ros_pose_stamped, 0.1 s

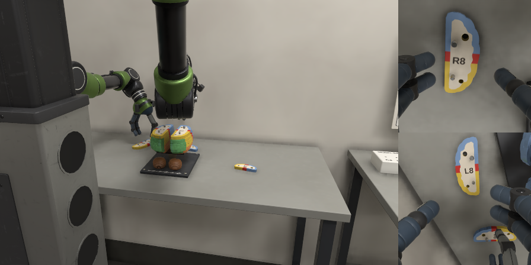R 638 -105 148, 0 0 -100, -96 28 0, 52, tips 0 -35 146, 12 34 147, -12 34 147. L 627 74 56, 0 0 -100, -31 -95 0, 60, tips 0 39 146, 12 -38 147, -12 -37 146. Base. Camera -474 -390 452, 93 19 -32, 20 -98 0
right_pose: {position: {x: 0.6384, y: -0.1053, z: 0.1476}, orientation: {x: -0.601, y: 0.799, z: 0.001, w: 0.003}}
right_gripper: {position: 0.0517}
right_thumb: {thumb_x: 0.0000, thumb_y: -0.0350, thumb_z: 0.1457}
right_index: {index_x: 0.0115, index_y: 0.0339, index_z: 0.1467}
right_middle: {middle_x: -0.0115, middle_y: 0.0336, middle_z: 0.1466}
left_pose: {position: {x: 0.6266, y: 0.0743, z: 0.0565}, orientation: {x: -0.988, y: 0.158, z: 0.000, w: 0.000}}
left_gripper: {position: 0.0599}
left_thumb: {thumb_x: 0.0000, thumb_y: 0.0394, thumb_z: 0.1458}
left_index: {index_x: 0.0115, index_y: -0.0377, index_z: 0.1466}
left_middle: {middle_x: -0.0115, middle_y: -0.0374, middle_z: 0.1464}
base: {forward: 0.0000, left: 0.0000, turn_left: 0.000}

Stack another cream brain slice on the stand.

right_pose: {position: {x: 0.6345, y: -0.1026, z: 0.1247}, orientation: {x: -0.601, y: 0.799, z: 0.003, w: -0.002}}
right_gripper: {position: 0.0518}
right_thumb: {thumb_x: 0.0000, thumb_y: -0.0347, thumb_z: 0.1458}
right_index: {index_x: 0.0115, index_y: 0.0338, index_z: 0.1468}
right_middle: {middle_x: -0.0115, middle_y: 0.0345, middle_z: 0.1471}
left_pose: {position: {x: 0.6226, y: 0.0781, z: 0.0505}, orientation: {x: -0.987, y: 0.158, z: -0.001, w: 0.006}}
left_index: {index_x: 0.0115, index_y: -0.0370, index_z: 0.1467}
left_middle: {middle_x: -0.0115, middle_y: -0.0377, middle_z: 0.1464}
base: {forward: -0.0001, left: 0.0000, turn_left: 0.000}
